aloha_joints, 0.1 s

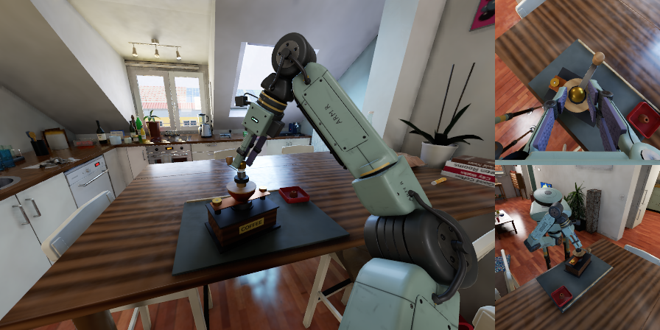R joints 38 112 -41 82 -62 110 -5, 655 128 224, 14 46 -88, 95 -30 0, 36. Torso joints 600. Base. Head 13 19. Camera 247 21 352, 92 21 -32, 22 -97 0
[0.657, 1.962, -0.712, 1.423, -1.079, 1.916, -0.084, 0.30, 0.600, 0.000, 0.000, 0.000, 0.226, 0.331]

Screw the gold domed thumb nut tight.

[0.585, 1.986, -0.784, 1.232, -0.939, 2.007, -0.544, 0.30, 0.599, 0.000, 0.000, 0.000, 0.225, 0.331]
